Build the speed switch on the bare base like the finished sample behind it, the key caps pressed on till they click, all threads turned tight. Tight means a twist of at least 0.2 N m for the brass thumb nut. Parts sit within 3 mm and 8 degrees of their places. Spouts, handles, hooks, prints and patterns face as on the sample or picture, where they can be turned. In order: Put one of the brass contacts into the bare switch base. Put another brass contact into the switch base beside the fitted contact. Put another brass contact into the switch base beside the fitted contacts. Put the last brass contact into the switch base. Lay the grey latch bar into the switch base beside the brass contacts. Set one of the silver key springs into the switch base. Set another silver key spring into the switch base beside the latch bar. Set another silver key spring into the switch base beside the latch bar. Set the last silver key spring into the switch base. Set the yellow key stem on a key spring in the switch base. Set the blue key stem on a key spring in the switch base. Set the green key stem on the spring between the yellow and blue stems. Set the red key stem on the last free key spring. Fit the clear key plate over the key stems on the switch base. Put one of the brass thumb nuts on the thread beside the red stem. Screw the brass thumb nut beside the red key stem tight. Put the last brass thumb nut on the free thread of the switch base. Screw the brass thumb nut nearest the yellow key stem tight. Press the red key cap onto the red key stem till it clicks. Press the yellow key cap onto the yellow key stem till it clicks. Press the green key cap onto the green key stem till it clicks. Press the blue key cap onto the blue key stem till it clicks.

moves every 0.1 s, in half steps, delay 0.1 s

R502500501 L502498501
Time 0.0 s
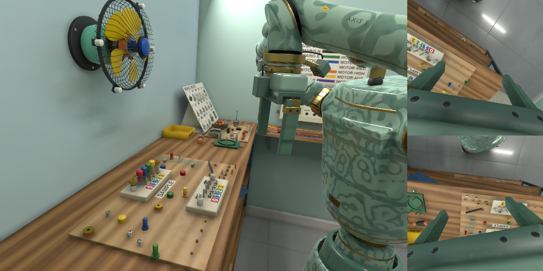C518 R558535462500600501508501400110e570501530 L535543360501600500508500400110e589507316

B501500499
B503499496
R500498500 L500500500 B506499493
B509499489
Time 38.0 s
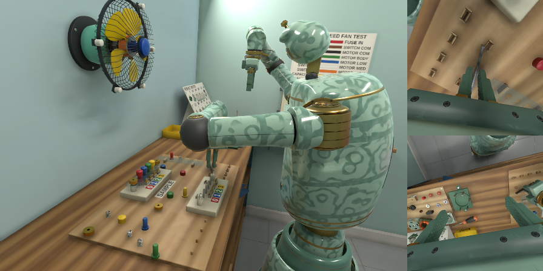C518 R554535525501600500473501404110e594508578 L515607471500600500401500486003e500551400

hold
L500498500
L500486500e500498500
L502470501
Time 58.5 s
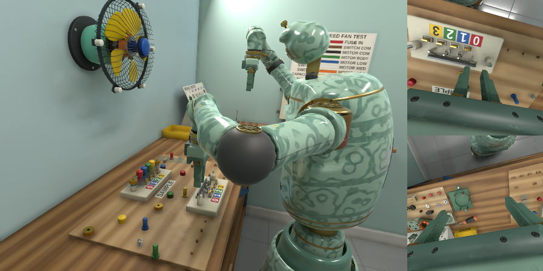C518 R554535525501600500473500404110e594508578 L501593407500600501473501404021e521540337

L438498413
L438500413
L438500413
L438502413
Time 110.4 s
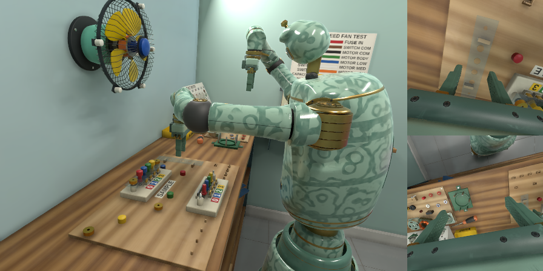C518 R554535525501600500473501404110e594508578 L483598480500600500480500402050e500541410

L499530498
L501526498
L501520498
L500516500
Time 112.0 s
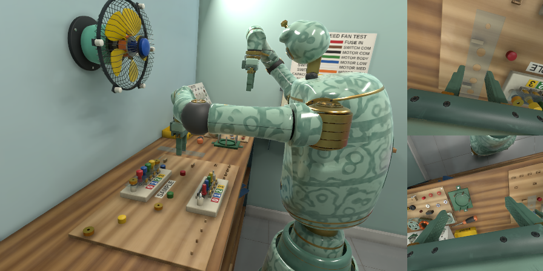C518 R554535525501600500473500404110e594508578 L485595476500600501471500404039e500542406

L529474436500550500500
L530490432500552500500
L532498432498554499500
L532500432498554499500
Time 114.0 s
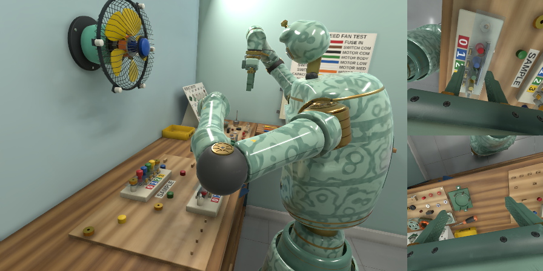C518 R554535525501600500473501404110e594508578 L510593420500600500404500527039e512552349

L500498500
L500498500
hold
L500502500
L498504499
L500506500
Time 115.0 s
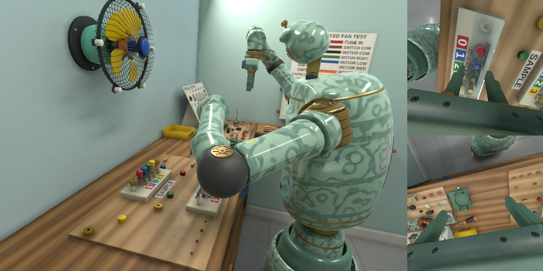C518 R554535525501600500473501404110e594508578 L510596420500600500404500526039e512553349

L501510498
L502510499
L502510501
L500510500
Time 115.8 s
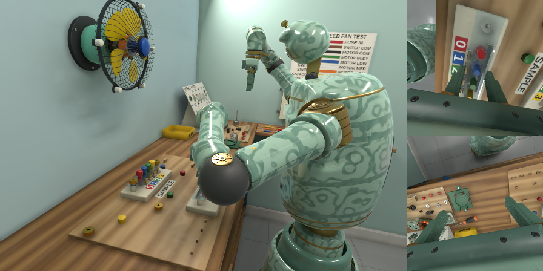C518 R554535525501600500473501404110e594508578 L510601420500600500404500526039e513557349

hold
hold
L501500498500500500511
hold
hold
L502500501
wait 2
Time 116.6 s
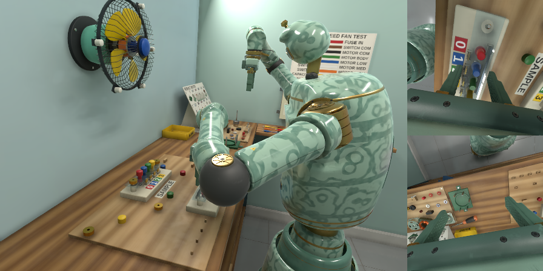C518 R554535525501600500473501404110e594508578 L510601420500600500404500526050e513557349

hold
L500490500
L500478500
L495458496
L488440490500498500484
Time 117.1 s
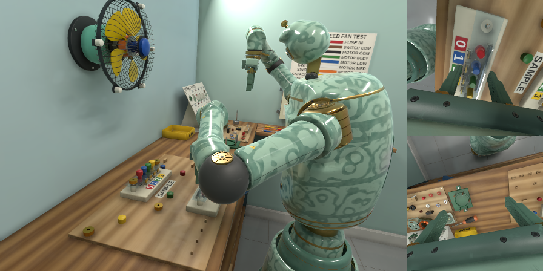C518 R554535525501600500473501404110e594508578 L510599420500600500404500527050e513555349

L469438476500494500500
L450448463500490500500
L436466454500488500500
L425484449500486500500
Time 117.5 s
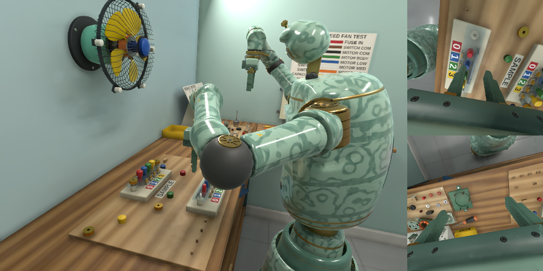C518 R554535525501600500473501404110e594508578 L503586416500600500403500522034e514546346

L422494446500486500500e516508480
L423500444499486502500
L423502444499486502500
L422502446499486502500
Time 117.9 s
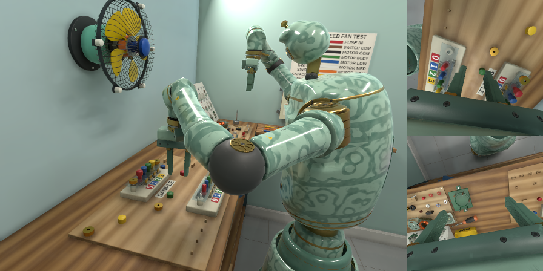C518 R554535525501600500473500404110e594508578 L486584404501600500401501512034e517547341

L422510446499486502500
L420520445499486502500
L420528445499486502500
L422532446499486502500
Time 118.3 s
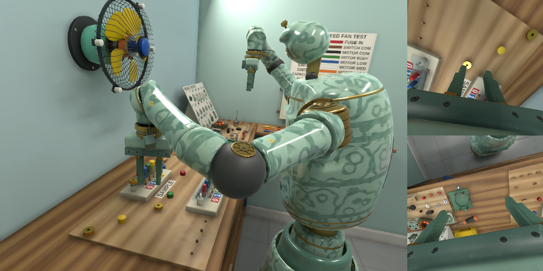C518 R554535525501600500473500404110e594508578 L468586392501600501400501501034e517548341

L422534446499486502500
L421534448499486502500
L425532449498486501500
L432530453498488501500
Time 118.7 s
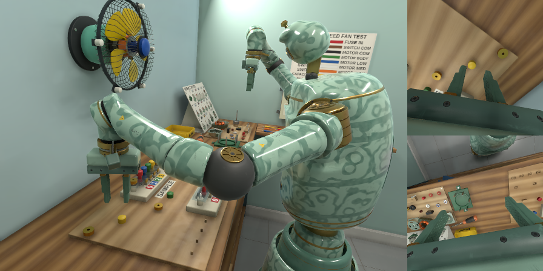C518 R554535525501600500473501404110e594508578 L451594380501600501400501490034e513552347

L447524466499490502500
L469516478
L484508489497498503500
L494506498
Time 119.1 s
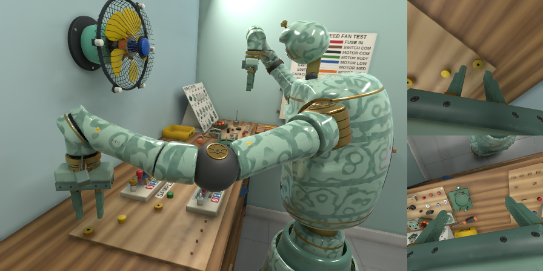C518 R554535525501600500473501404110e594508578 L439599372501600501401501483034e509553355

hold
hold
hold
L501514498
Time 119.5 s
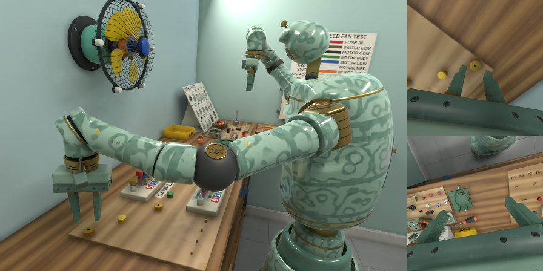C518 R554535525501600500473501404110e594508578 L438600372500600500401500483034e508554356

L501528498
L501530498
L501526498
L502520501
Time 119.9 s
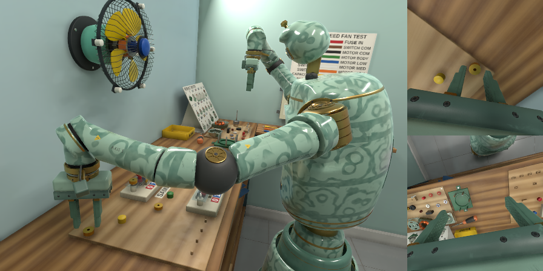C518 R554535525501600500473501404110e594508578 L438605371500600500401500483034e509556356

L502516501
L500512500
L500508500
hold
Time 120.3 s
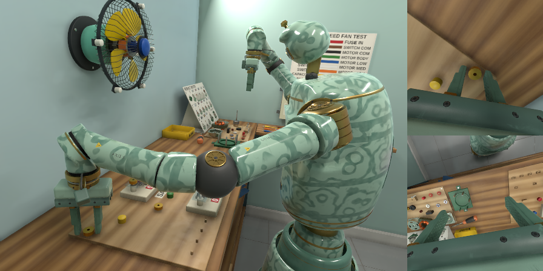C518 R554535525501600500473501404110e594508578 L438609371500600500401500483034e509557356

hold
L502498501500500500466
hold
hold
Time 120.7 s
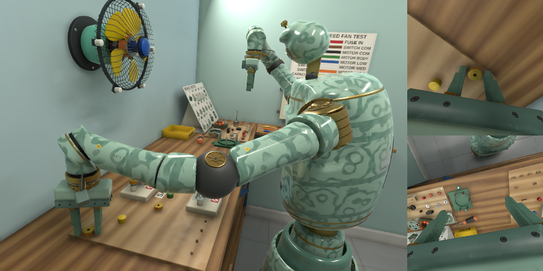C518 R554535525501600500473501404110e594508578 L438609371500600500401500483026e509558356

hold
hold
L502488499
L508472502500498500500
L526452512500494500500
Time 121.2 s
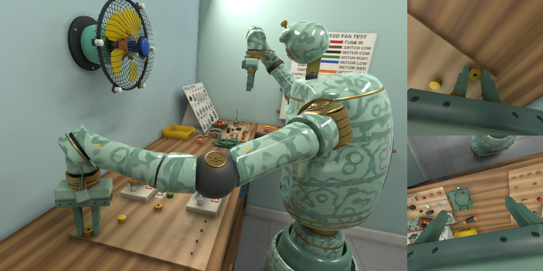C518 R554535525501600500473501404110e594508578 L439608371500600500401500483024e509557356

L544436519500488500500
L565434527502482501500
L581444536502480499500
L588466540501478496500
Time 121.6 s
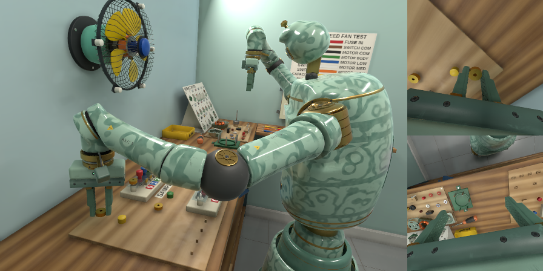C518 R554535525501600500473501404110e594508578 L447596375498600500403498474024e514553347

L590484541501476496500
L590496541501476498500
L590500541501476498500
L590500541503476497500
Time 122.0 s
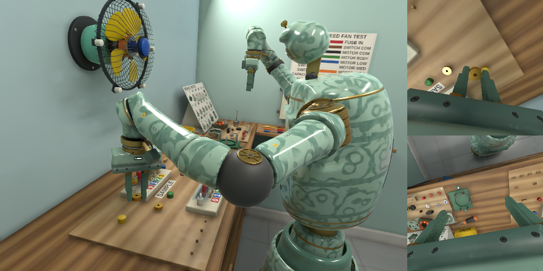C518 R554535525501600500473501404110e594508578 L467591384499600499409498458023e521549337

L590500541503476497500
L590500541501478498500
L590500541501478498500
L586502540501478498500
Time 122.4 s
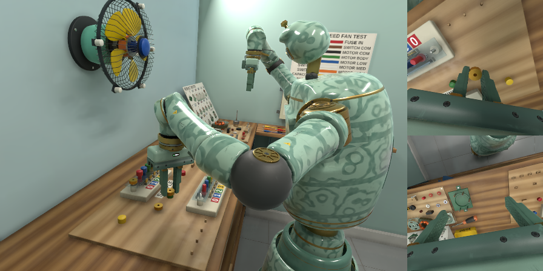C518 R554535525501600500473501404110e594508578 L486592393499600499418499443023e525547333

L577504535501480498500
L555504524502484499500
L535504516502490499500
L519506508501496498500
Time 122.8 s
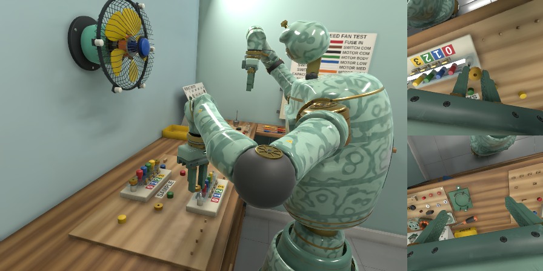C518 R554535525501600500473501404110e594508578 L502592400499600500427499431023e526546332

L506504502
hold
hold
L500500500
L500502500
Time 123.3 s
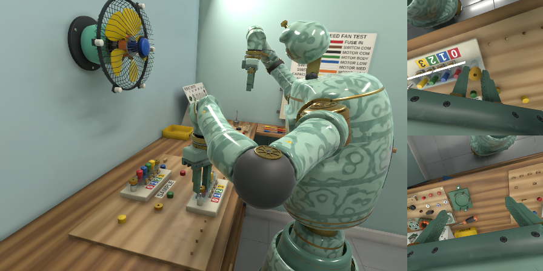C518 R554535525501600500473501404110e594508578 L505593401500600500429500430023e526546332

L502506501
L502508501
L500510500
L500510500
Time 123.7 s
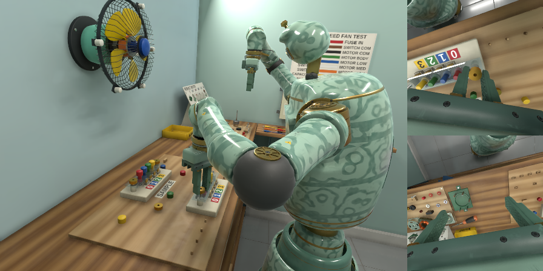C518 R554535525501600500473501404110e594508578 L505595401500600500429500430023e526547332

L502510501
L502506501
hold
L500500500
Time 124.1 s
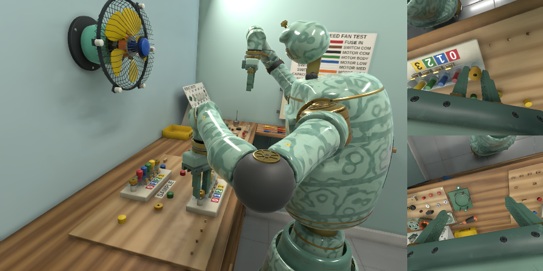C518 R554535525501600500473501404110e594508578 L505597401500600500429500430023e526548332

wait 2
L500500500500528500500
L500500500500570500500
L500500500499596502500
L500500500499604502500
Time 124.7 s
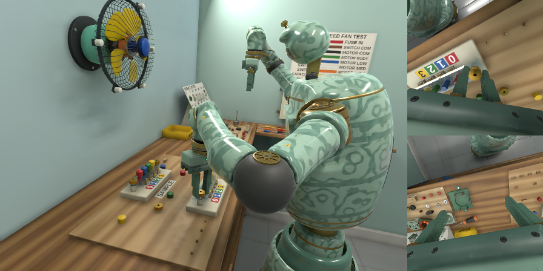C518 R554535525501600500473501404110e594508578 L505597401500600500413500450023e526549332

L500500500499604502500
L500500500499604502500e501520504
L500500500499604502500
L500500500499606502500
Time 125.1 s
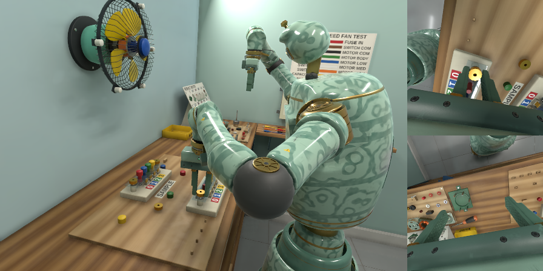C518 R554535525501600500473501404110e594508578 L505597401501600500404501528023e526552333

L500500500499606502500
L500500500499604502500
L500500500499604504500
L500500500499604502500
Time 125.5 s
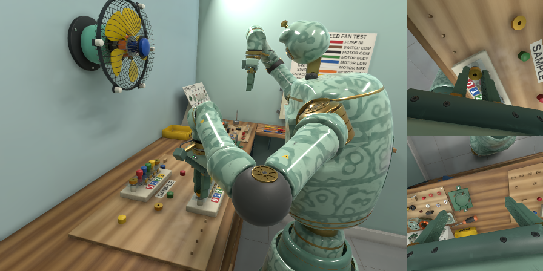C518 R554535525501600500473501404110e594508578 L505597401501600500454500589023e526555334

L500500500499604502500e502526507
L500500500499604502500
L500500500500604500500
L500500500499604502500
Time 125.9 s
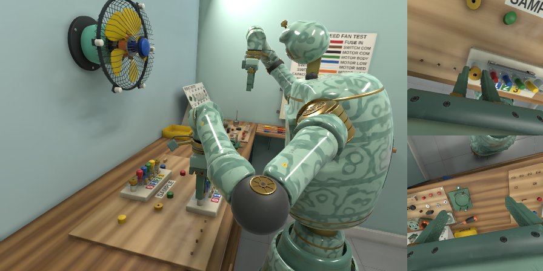C518 R554535525501600500473501404110e594508578 L505597401500600500531500595023e527560335

L500500500499604502500
L500500500498606501500e501512504
L500500500498606501500e499504502
L500500500499604502500
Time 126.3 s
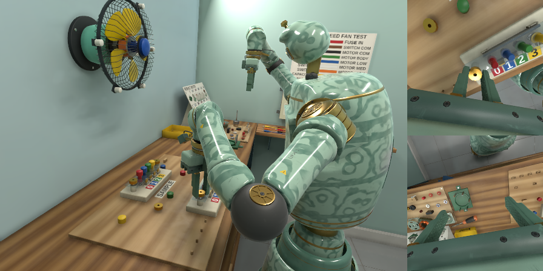C518 R554534525501600500473501404110e594508578 L505597401500600500590500543023e527564336

L500500500499576502500
L500500500499534502510
hold
hold
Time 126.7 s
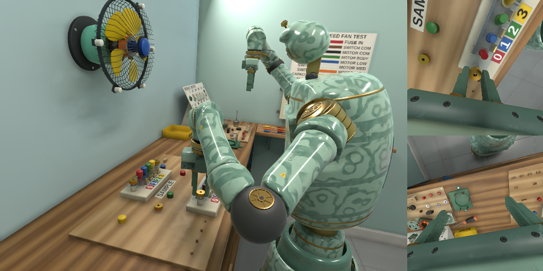C518 R554535525501600500473501404110e594508578 L505597401501600500599500489034e527566337

hold
hold
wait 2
L500498500500470500500
L500498500500422500500
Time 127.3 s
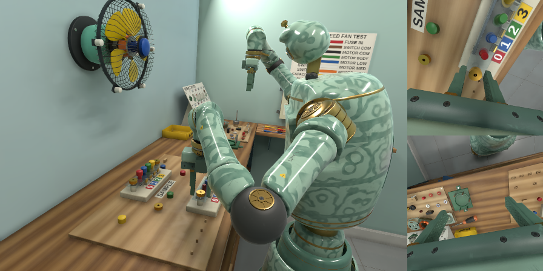C518 R554535525501600500473501404110e594508578 L505597401500600500600500493033e527566337

L502498501500394500500
L502498499502388501500
L500498500502388501500
L500498500502386499500e499482496
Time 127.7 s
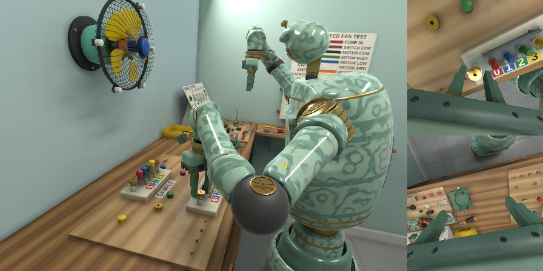C518 R554535525501600500473501404110e594508578 L505597401500600500575500566033e527560335

L502498501502386499500
L502500499500388500500
L501500498500388500500
L500498500502386501500
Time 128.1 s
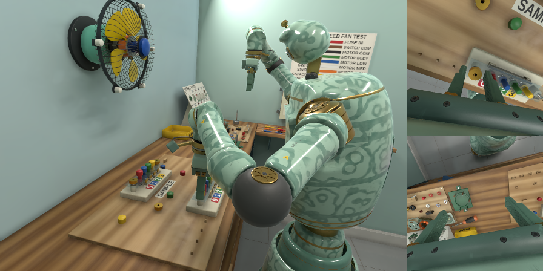C518 R554535525501600500473501404110e594508578 L505597401500600500498500600033e526555334

L502498501502386501500
L502498501500386500500
L500498500501388498500
L500500500502388499500
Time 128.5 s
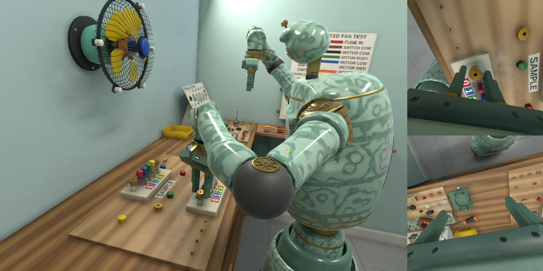C518 R554535525501600500473501404110e594508578 L505597401500600500422500563033e526551333

L500500500502386501500
L502498501500386500500
L502498501500388500500
L500500500502388501500
